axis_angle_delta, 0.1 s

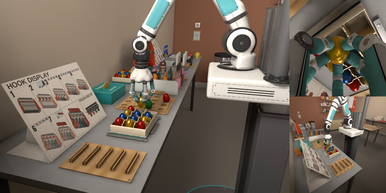R 458 38 108, -1 -1 -100, 2 100 -1, 29, tips 0 -23 146, 21 -7 146, 13 18 146, -13 18 146, -21 -7 146. Base. Camera 170 1031 467, 25 -91 -32, -96 -27 1

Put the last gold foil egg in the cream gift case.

position: 0.2 0.5 -2.3; rotation: 0.93 -0.36 0.04 0.5; gripper: 1.4; thumb: 0.0 0.8 -0.4; index: -1.1 0.3 -0.5; middle: -0.6 -0.9 -0.5; ring: 0.7 -0.9 -0.5; little: 1.1 0.3 -0.5
